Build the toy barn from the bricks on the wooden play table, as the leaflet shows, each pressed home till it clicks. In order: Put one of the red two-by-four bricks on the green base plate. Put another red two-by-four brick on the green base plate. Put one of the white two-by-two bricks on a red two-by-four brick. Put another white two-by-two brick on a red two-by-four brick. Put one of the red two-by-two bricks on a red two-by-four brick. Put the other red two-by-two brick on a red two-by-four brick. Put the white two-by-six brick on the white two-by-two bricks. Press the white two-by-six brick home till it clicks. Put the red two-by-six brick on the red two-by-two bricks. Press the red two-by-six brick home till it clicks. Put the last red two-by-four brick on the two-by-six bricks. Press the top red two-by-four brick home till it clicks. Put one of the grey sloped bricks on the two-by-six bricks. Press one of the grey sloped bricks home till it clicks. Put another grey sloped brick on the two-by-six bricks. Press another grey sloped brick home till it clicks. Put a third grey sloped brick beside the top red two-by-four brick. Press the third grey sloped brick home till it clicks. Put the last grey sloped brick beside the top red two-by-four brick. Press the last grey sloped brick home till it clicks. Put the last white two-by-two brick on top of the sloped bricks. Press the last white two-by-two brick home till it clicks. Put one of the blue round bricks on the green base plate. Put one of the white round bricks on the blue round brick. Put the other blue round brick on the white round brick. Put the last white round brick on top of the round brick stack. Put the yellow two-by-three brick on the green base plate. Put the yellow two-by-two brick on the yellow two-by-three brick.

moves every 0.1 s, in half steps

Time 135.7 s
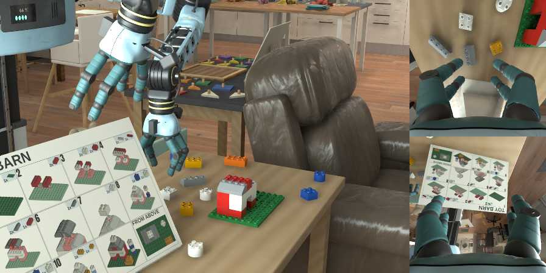C517 R467558496464592517459501409112t519434631i519566631m481566631r481434631e411503504 L480623592500600500591500458050t518533631i519467631m481467631r481533631e493535660

hold
hold
L494504502500476500500t500506500i500494500m500494500r500506500
L494512502500452500500t500516500i500484500m500484500r500516500
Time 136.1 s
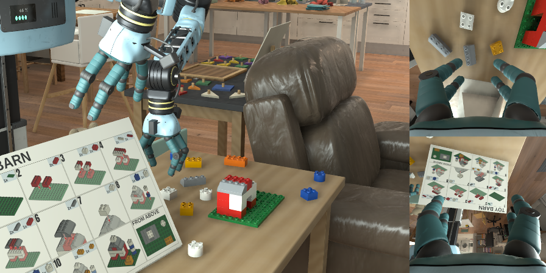C517 R467558497465592517459500409112t519434631i519566631m481566631r481434631e411502504 L479623592500600500593500463056t518536631i519465631m481464631r481536631e493536660

L494516502500426500500
L494516502500412500500
L492516502500404500500
L492516502500400500500
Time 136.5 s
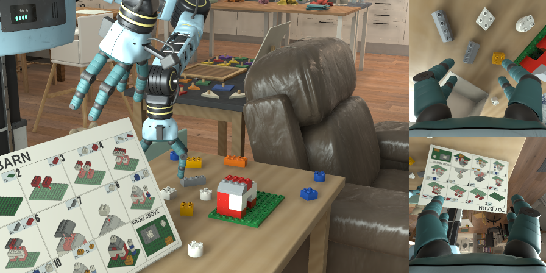C517 R467558496464592517459500409112t519434631i519566631m481566631r481434631e411502504 L478626592500600500599500513081t518549631i519452631m481452631r481548631e492540661

L492518502500398498500
L494518502500398498500e492522502
L494518502500400500500
L496516502498400500500
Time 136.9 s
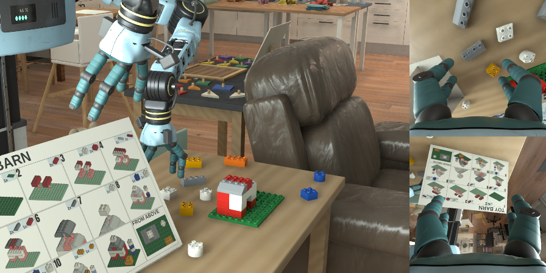C517 R467558496465592517459500409112t519434631i519566631m481566631r481434631e411502504 L477629592500600500575500566081t518549631i519452631m481451631r481549631e491544661

L494518502498400500500
L496520504500406500500
L496524502500432500500
L498526502500462500500
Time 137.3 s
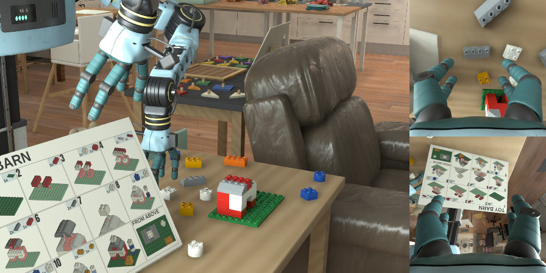C517 R467558497465592517459500409112t519434631i519566631m481566631r481434631e411502504 L477633592500600500536500593081t518549631i519452631m481451631r481549631e488548662

L498520502
L498510502
hold
hold
hold
